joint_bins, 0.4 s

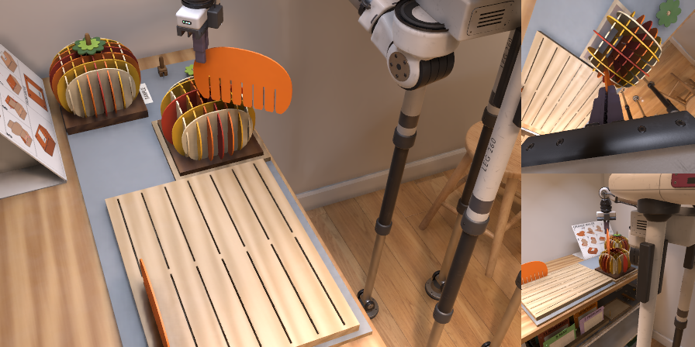R joints 79 107 -70 106 -67 104 -109, 645 -172 296, 0 0 -100, -63 -78 0, 2. Torso joints 681. Base. Camera 926 901 1016, -26 -68 -69, -94 35 1

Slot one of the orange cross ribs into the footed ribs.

117 131 127 92 121 139 48 0 128 128 128 128
